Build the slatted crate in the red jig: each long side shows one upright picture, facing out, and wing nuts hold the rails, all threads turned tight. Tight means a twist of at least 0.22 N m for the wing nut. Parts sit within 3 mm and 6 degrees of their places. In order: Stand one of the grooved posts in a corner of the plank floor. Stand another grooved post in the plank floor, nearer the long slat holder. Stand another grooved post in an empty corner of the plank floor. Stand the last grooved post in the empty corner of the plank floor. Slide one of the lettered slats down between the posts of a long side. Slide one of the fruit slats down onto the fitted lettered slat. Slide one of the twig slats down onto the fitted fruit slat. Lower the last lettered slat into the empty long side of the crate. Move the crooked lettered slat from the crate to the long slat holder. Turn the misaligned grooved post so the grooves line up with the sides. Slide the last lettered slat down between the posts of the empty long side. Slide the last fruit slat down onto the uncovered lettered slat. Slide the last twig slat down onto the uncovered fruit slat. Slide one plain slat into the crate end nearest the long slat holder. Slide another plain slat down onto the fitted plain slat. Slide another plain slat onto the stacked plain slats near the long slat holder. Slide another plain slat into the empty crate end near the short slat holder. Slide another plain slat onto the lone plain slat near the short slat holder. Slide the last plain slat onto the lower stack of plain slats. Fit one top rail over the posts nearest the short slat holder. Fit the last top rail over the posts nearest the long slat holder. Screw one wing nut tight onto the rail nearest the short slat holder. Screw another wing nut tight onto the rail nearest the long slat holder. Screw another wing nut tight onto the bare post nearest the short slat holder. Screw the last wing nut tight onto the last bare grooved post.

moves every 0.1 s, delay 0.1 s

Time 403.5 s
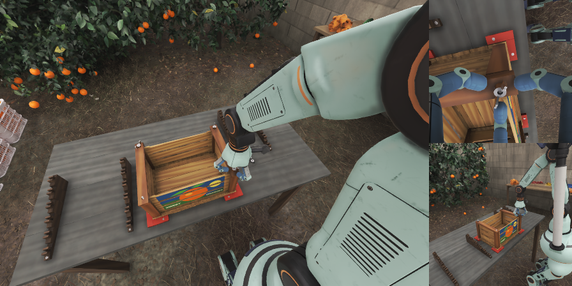C552 R521635323500600499461499408037t500473632i523514633m477513633e545509270 E482552

hold
R500500500500497500500t500505500i496497500m504498500
R500500501500494500500
R500500501500492500500i496497500m504497500
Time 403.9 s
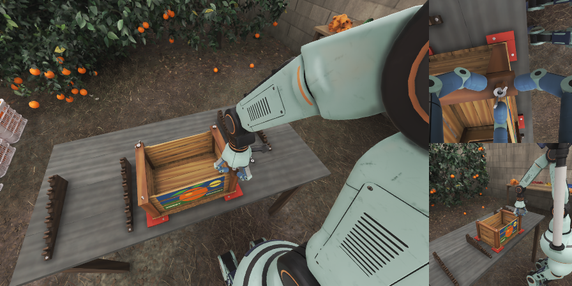C552 R521635323500600499464499407036t500474632i522513633m477513633e545509270 E482552

R500500500500492500500t500503500i496497500m504497500
Ri496498500m504497500
Rt500503500i496498500m505498500
Rt500503500i495498500m505498500
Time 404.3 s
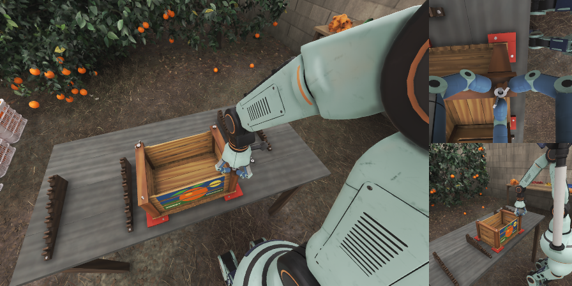C552 R521635323500600499474499404024t500479632i517509633m483509633e545509270 E482552

R500500500500504500500t500504500i496498500m505498500
R500500500500523500500t500504500i496497500m504497500
R500500500500544500500t500504500i496497500m505497500
R500500501500553500500t500504500i495497500m505496499
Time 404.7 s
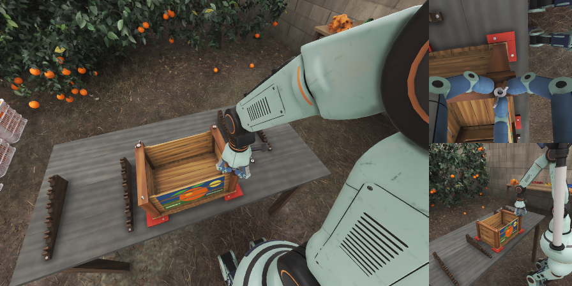C552 R521635323500600499452499412015t500484632i513507633m487509634e545509270 E482552

R501500501500556500500t500499500i500500499m505495499
R501500501500556500500m505495499
R500500501500556500500m505494499
R501501500500557500500t500501500i498499499m502496498
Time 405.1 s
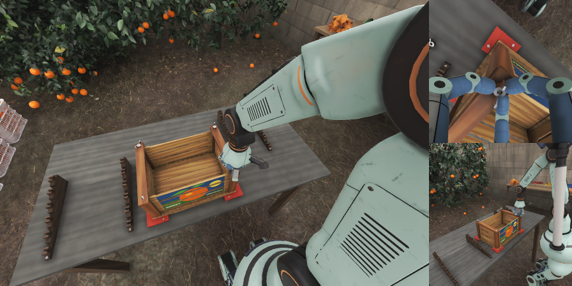C552 R521635324500600500406500466013t500484633i512507633m490509635e545509270 E482552

R501501499500556500500t500509495i488493492m511491489
R501501499499556500500t500516489i480489483m519486479
R501501499500556501500t500520485i476486476m524483472
R501500499500557501500t500518486
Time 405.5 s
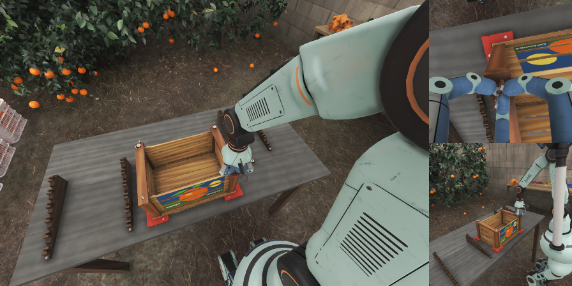C552 R521635324501600499417501556009t500486632i510506632m492508633e545509270 E482552

R501500499500556500500i476487477
R501500499500556500500
R500500498500556500500
R500500498500556500500
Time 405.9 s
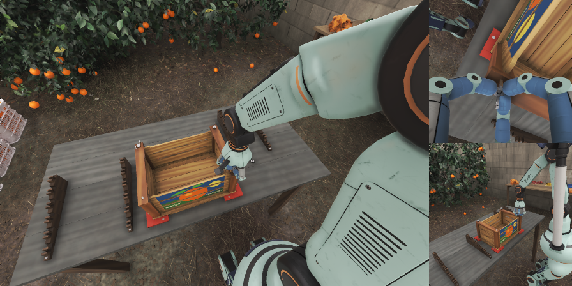C552 R521636324500600500476501597009t500486632i511506632m492509633e545509270 E482552

R500500498500556500500
R499500498500556500500
R499500499500556500500
R499500499500557500500
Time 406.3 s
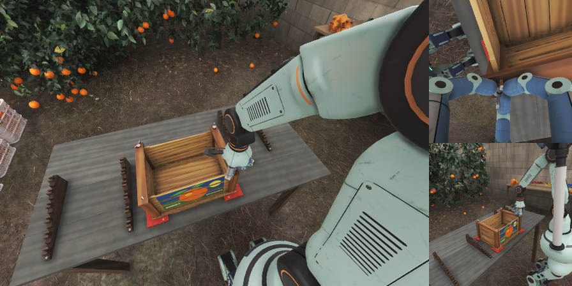C552 R521636324501600499555500584009t500486632i511506632m492509633e545509270 E482552

R499500499500557500500
R498500499500557500500i475488477m522481474
R498500499501556500500
R498500500501556500500
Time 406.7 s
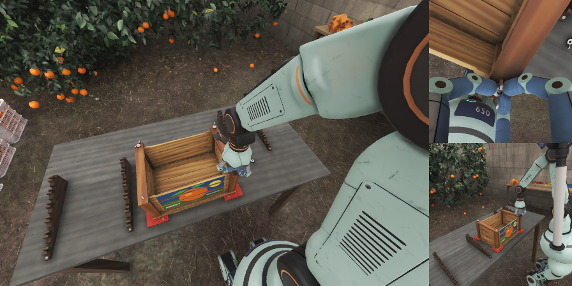C552 R521636323500600499600500505009t500486632i511506632m492509633e545509270 E482552

R498500500500557500500
R498500501500556500500
R498500501500552500500
R499500501501533500500
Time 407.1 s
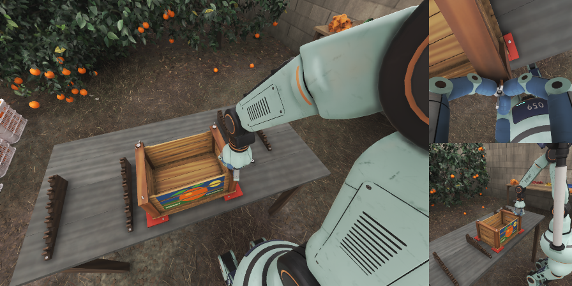C552 R521636323501600499571499430009t500486632i511506632m492509633e545509271 E482552

R499500501501513500500
hold
hold
Rt500514490i480491483m519486482
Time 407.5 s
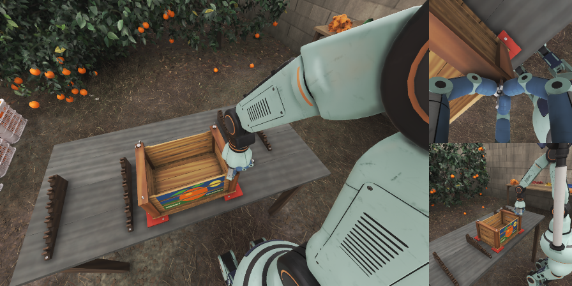C552 R521636323501600500556499417009t500486632i511506632m492509633e545509270 E482552

Rt500505497i492496495m507494495
Rt500499500i501500500m499500500
Rt500496500i503501500m497501500
Rt500495500i505502500m495502500
R499500501500496500500t500485502i513507500m483506499
R499500501499476500500t500490501m482506499
R499500500499454500500i508505500m482505498
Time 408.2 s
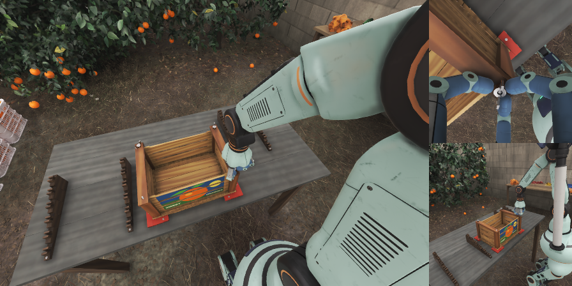C552 R521636323500600500557500418021t500480632i516508632m488512633e545509270 E482552

R500500500500444500500m493500499
R500500500500442500500m500498500
R500500500500443500500m504497501
R500500500500442500500
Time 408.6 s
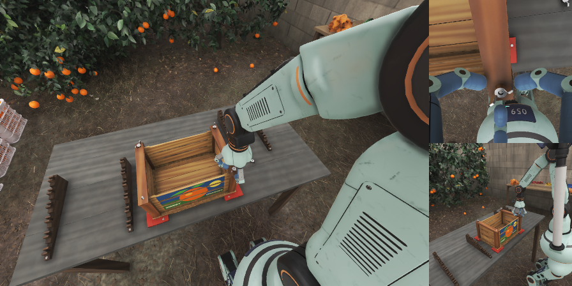C552 R521636324501600499600499491040t500473633i523513632m474515632e545509270 E482552

R500500500500442500500
R500500500500442500500
R500500500500442500500
R500500500499446500500
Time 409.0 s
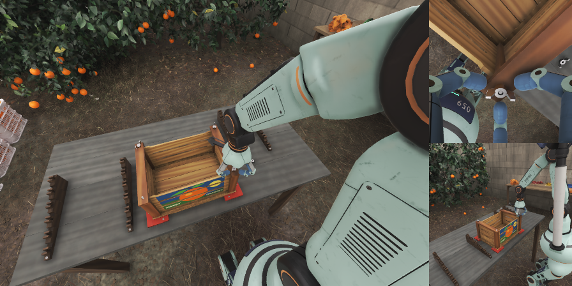C552 R521636324500600500579500562038t500473633i523513632m477513633e545509270 E482552

R500500500499467500500
R500500500500488500500
hold
hold
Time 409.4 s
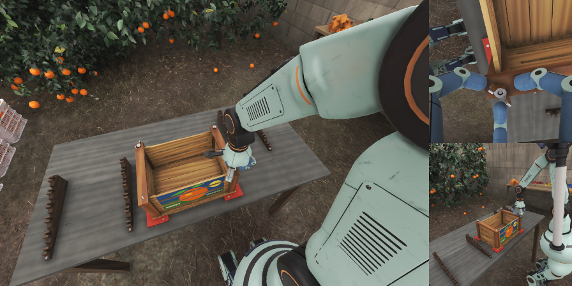C552 R521636323500600499537500593038t500473633i523513632m477513632e545509270 E482552

R501500500500493500500t500505500i496498500m504498500
R501500500500485500500
R501500500500482500500m504498500
R500500500500484500500t500503500i496498500m504498500
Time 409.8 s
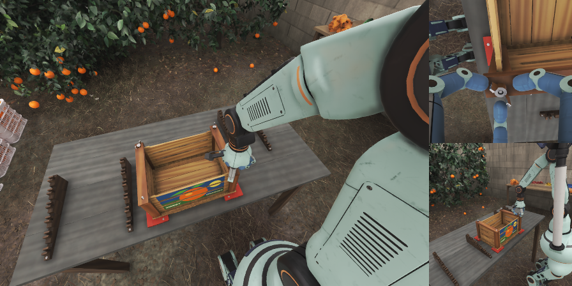C552 R521636323500600499523500597031t500477633i521512632m480512633e545509270 E482552

R500500500500490500500t500503500i496498501m504498500
Rt500503500m504498500
Rt500504500i496498500m504497500
R500500500500503500500t500504500i495497500m504497500
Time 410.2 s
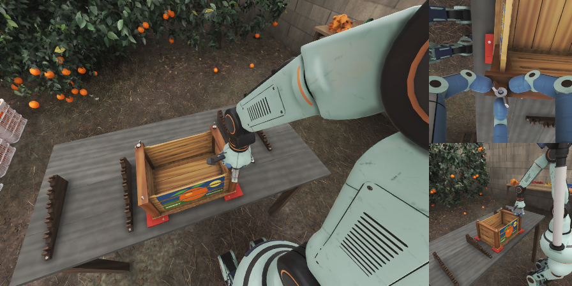C552 R521636323500600499511500599024t500480633i517510633m483510633e545509270 E482552

R500500500500518500500t500504500i495497500m504497500
R500500500500535500500t500504500i495497500m504498500
R500500500500543500500t500505500i499500500m505498500
R499500501500544500500t500505499i500500499m505498500
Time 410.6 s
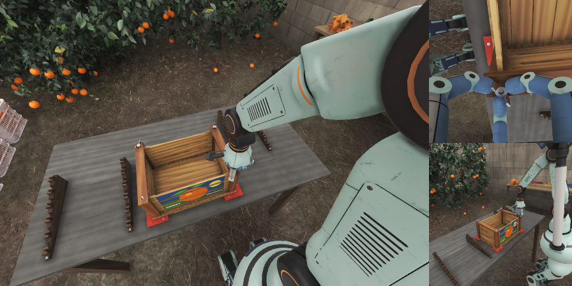C552 R521635323500600499537500593015t500483634i513508634m488507633e545509270 E482552

R500500501500544500500t500506499m500500499
R500501501500544500500t500506499m500500499
R499501501500544500500t500507498
R500500502500541500500t500504496i494497496m506497496
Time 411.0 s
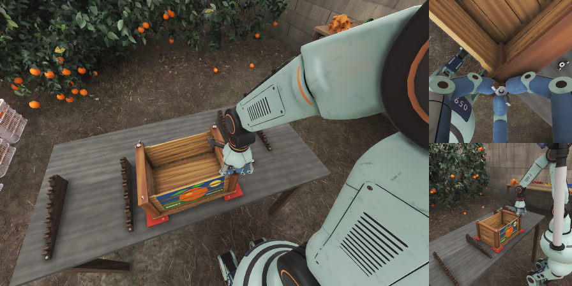C552 R521635323500600499586500551012t500487634i514508633m489506633e545509270 E482552

R501501502500526500500t500511491i484491488m516491488
Rt500517485i476486478m524486478
Rt500520484i476485477m524486476
R500499501t500519484i476486477
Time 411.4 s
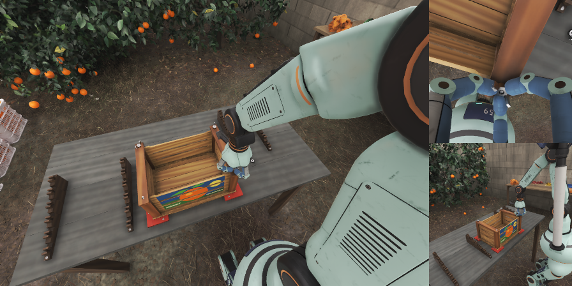C552 R521636323500600499599500513009t500488633i512507632m490506632e545509271 E482552

Rt500515489i481489484m519489484
Rt500505496i493496495m507496495
Rt500499500i501500500m499500500
Rt500497500i503502500m497502500
Rt500495500i504502500m496503500
Rt500485500i512507499m487508499
R500500501500496500500t500484500i510505500m488507500
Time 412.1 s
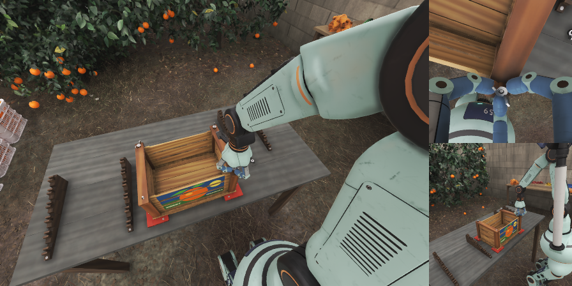C552 R521636323500600499599500513017t500484633i515509632m487507632e545509270 E482552

R500500500500478500500t500487499i506503500m491505500
R500500500500458500500t500498499m497502501
R500500500500447500500t500503499
R500500500500446500500t500504500
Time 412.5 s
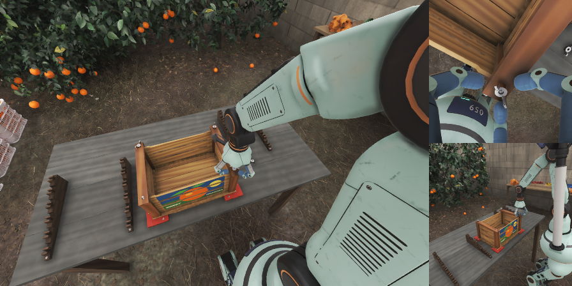C552 R521635324500600499590500544040t500470633i523513632m477513632e545509270 E482552

R500500500500446500500
R500500500500446500500
R500500500500446500500
R500500500500445500500
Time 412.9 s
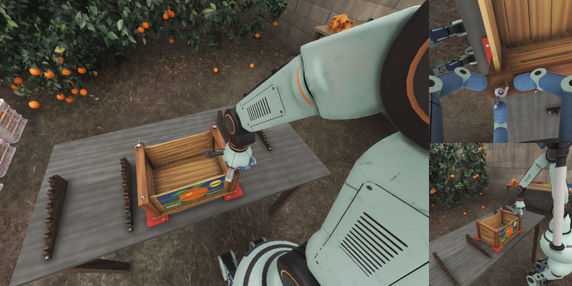C552 R521635324500600500520500598037t500474633i523513632m477513633e545509270 E482552

R500500500500446500500
R500500500500446500500
R500500500500445500500
R500500500500446499500
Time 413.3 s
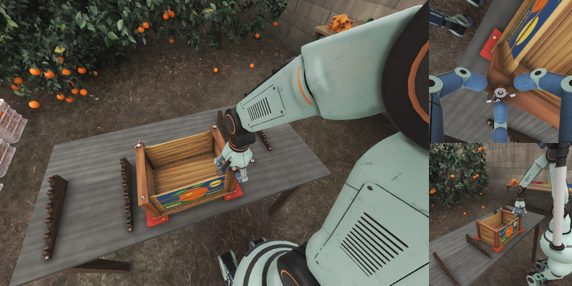C552 R521635324500600500442500581037t500474633i523513632m477513633e545509270 E482552

R500500500500447499500
R500500500500446500500
R500500500500445500500
R500500500500445500500
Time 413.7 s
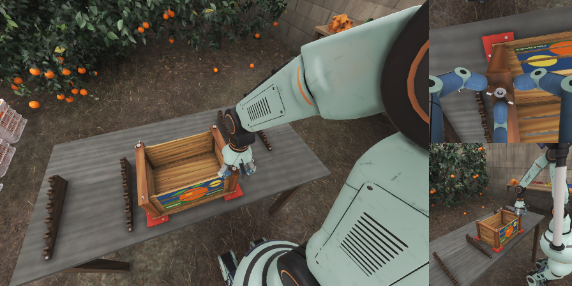C552 R521635324500600500401500514037t500474633i523513632m477513633e545509270 E482552

R500500500500447500500
R500500500500446499500
R500500500500446499500
R500500500500446500500
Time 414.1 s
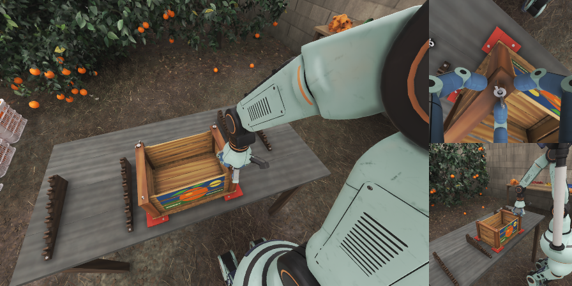C552 R521635324500600499416500446037t500474633i523513632m477513633e545509270 E482552

R500500500500446500500
R500500500500449500500
R500500500500468500500
R500500500500489500500
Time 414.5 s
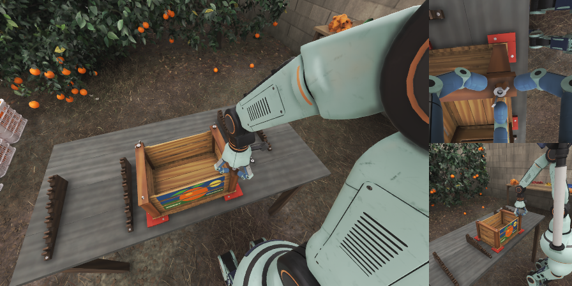C552 R521635324500600499485499401037t500474633i523513632m477513633e545509270 E482552

hold
hold
R500501500t500504500i496498500m504497500
hold
R500500500500501500500t500504500m504497500
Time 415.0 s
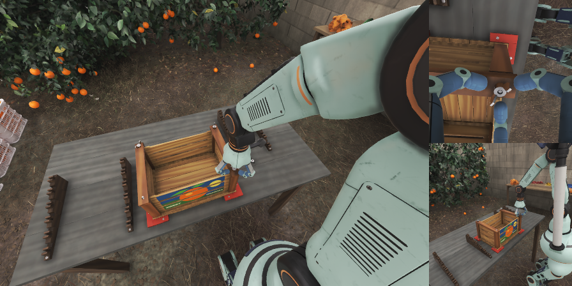C552 R521636324500600499489499401036t500474633i523513632m478513633e545509270 E482552

Rt500503500i496498500m505497500
R500500500t500503500i496498500m505498500
Rt500503500i496498500m505498500
Rt500503500i501500500m505497500
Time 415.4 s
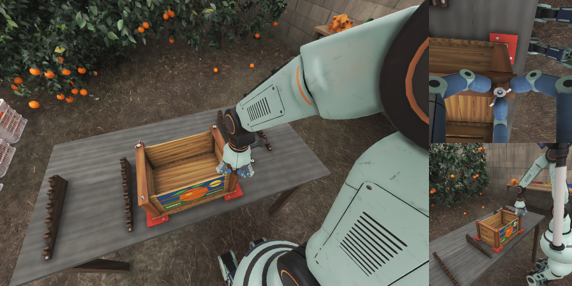C552 R521636324500600499488499401025t500479633i518511632m483510633e545509270 E482552

R500500500500504500500t500504500m505497500
R500500500500522500500t500504500m505497500
R500500500500542500500t500504500m505497500
R500500500500552500500t500504500m500500499
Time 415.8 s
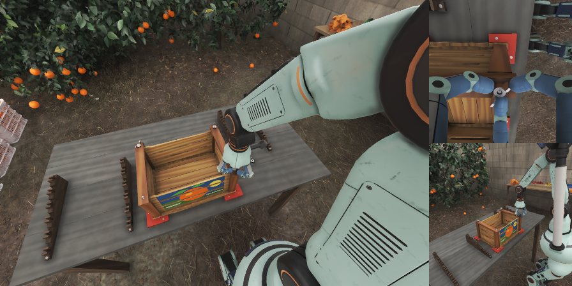C552 R521636323500600499466499406018t500484633i519511633m489507633e545509270 E482552

R500500501500554500500t500502498i495498498m504496496
R501501501500554500500t500510492i485492490m513489487
R501501500500553500500t500516487i478487482m522484478
R501500500500553500500t500517486i479488481m523483475
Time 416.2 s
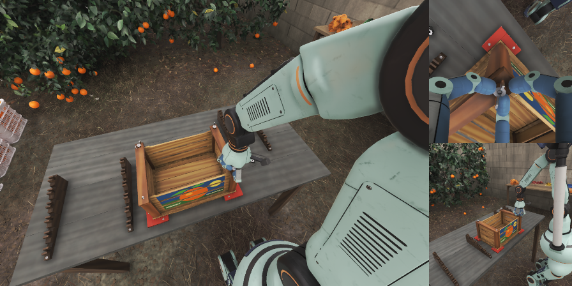C552 R521636324500600500413500450013t500486632i515509630m491509632e545509270 E482552

R501499499500554501500t500518487i482490485m522482476
R501499499500554501500
R501499499499554500500
R500500498499554500500i481490484m521481475
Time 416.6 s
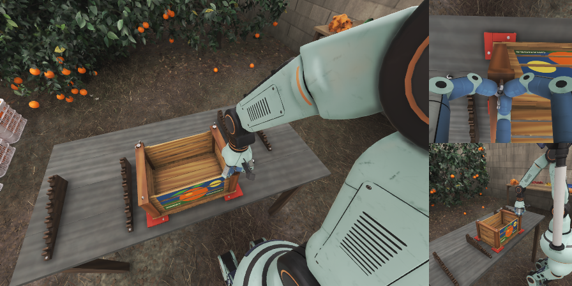C552 R521636324500600500407500537010t500487632i512506629m493510632e545509270 E482552

R500500499500554500500
R500500498500554501500
R499500498500554501500i479492483m518479476
R499500499500555500500
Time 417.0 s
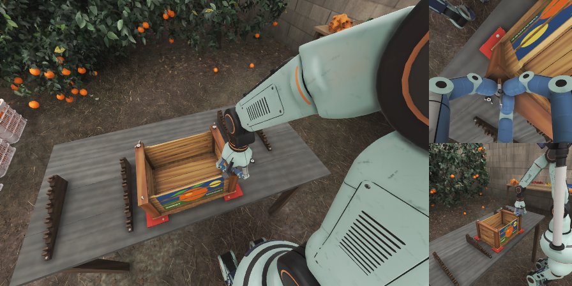C552 R521636324500600499461501592011t500487632i513505629m497512631e545509270 E482552

R499500499500551500500m515476477
R499500499501532500500
R499500499501512500500t500518485m507477485
R500500499t500519484i481492484
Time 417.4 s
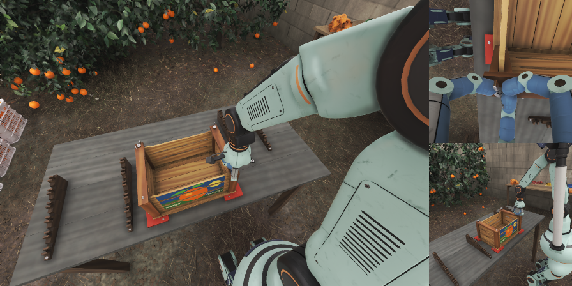C552 R521636324500600499517501599008t500487632i512504629m503510627e545509271 E482552

hold
R501500499500502500500i481493485m506478487
R501500499500512500500
R500500499500524500500t501518484i481493484m505477487
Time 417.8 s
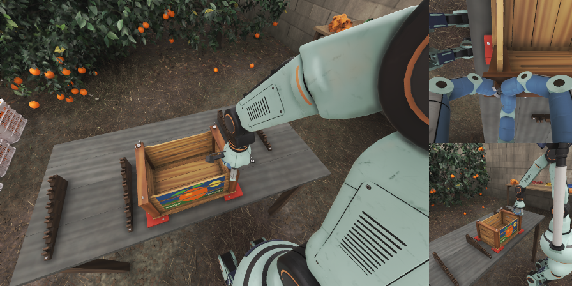C552 R521636324500600499523501597008t500487632i513503629m503509628e545509270 E482552

R500500499500530500500m503477488
R500500499500529500500
R500500499500518500500t501519483m502476489
hold
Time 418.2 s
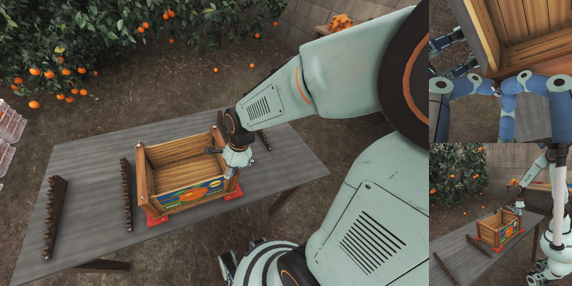C552 R521636324500600499557501582008t500487632i513502629m504509628e545509271 E482552

R500500499501503500500t501519483m500475490
hold
hold
Rt501515488i485495488m499480493
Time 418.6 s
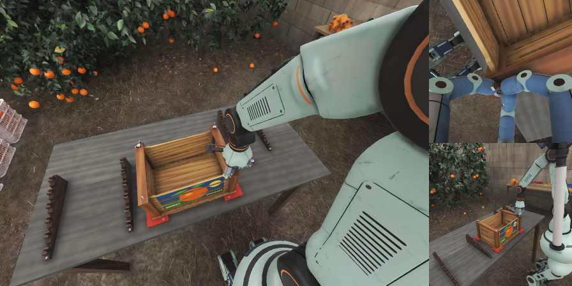C552 R521636324500600499559501581008t500486633i513502629m504509628e545509270 E482552

Rt500506496i494498496m500493498
Rt500499500i501500500m499500500
Rt500497500i503502500m497501500
Rt500495500i504503501m494500501
Rt500494500i504505502m481501503
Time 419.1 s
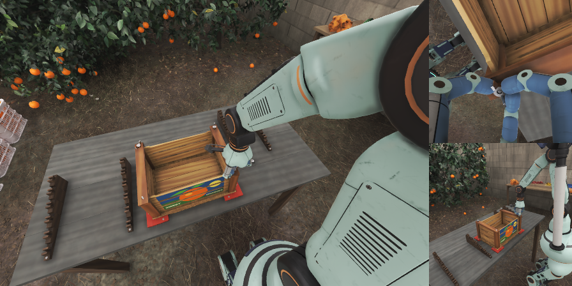C552 R521636324500600499560501580014t500484633i515502629m505513627e545509270 E482552

Rt500494500i501504503m477502505
Ri500504503m473498505
Ri499503502m476496505
Rm480493504
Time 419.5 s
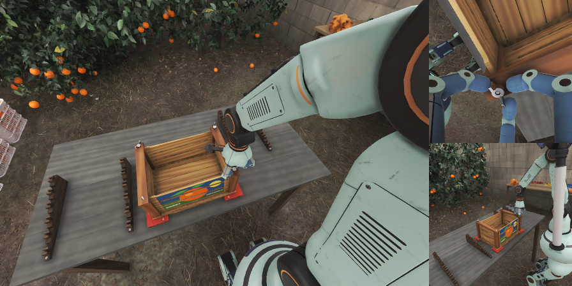C552 R521636324500600499560500580026t500478633i517507632m485517631e545509270 E482552

Rt500502500m495495501
Rt500503500i500501500m506497500
Rm509499499
R500498500t500497500i504503500m504502499
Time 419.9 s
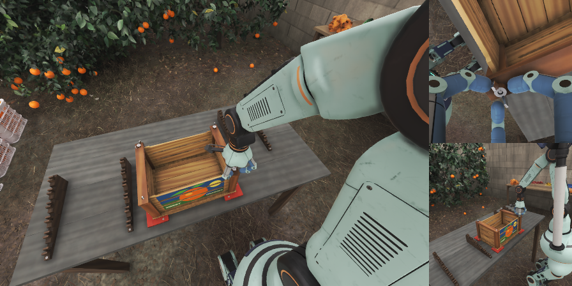C552 R521636324500600500560500580026t500480633i516509632m479510633e545509270 E482552

R500488499
R501478501
R509476511500504500500i502501500
R518483521500508500500
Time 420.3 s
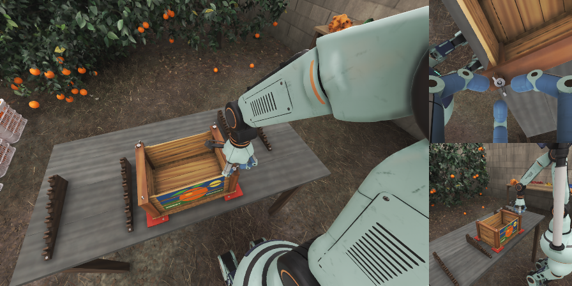C552 R523628326500600500562500578031t500476633i520512632m479512632e547508266 E482552

R525503531500508500500
R529523537499508500500
R532533540500507500500
R532534540501507499500
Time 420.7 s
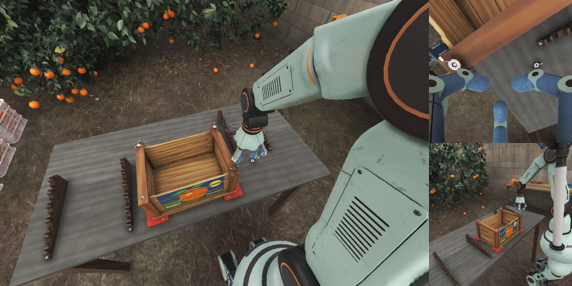C552 R534635340499600499571501570032t500476633i521512632m479512632e546511279 E482552

R531535537501507499500
R530538535500507499500
R525544531501508499500
R520549525501508500500
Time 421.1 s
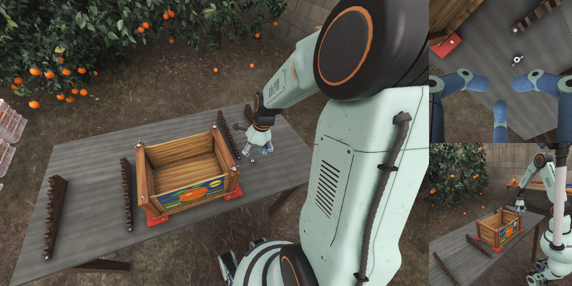C552 R547651355500600499579501562032t500476633i521512632m479512632e548522300 E482552

R513549516501507500500
R507546509501506500500
R503536504501504499500
R501524501
